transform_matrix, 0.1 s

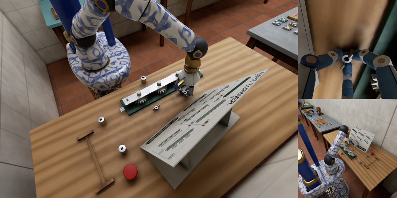R 486 310 859, 0 0 -100, -96 29 0, 16, tips 0 -17 147, 13 8 147, -13 8 147. Base. Camera 773 -45 1423, -51 26 -82, 52 85 -5
matrix: -0.292 -0.956 -0.002 0.486 -0.956 0.292 0.003 0.310 -0.002 0.003 -1.000 0.859; gripper: 0.016; thumb: 0.000 -0.017 0.147; index: 0.013 0.008 0.147; middle: -0.013 0.008 0.147
base: 0.000 0.000 0.000

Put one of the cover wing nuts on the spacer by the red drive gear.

matrix: -0.383 -0.924 -0.002 0.485 -0.924 0.383 0.003 0.311 -0.002 0.003 -1.000 0.880; gripper: 0.001; thumb: 0.000 -0.012 0.145; index: 0.010 0.005 0.145; middle: -0.009 0.005 0.145
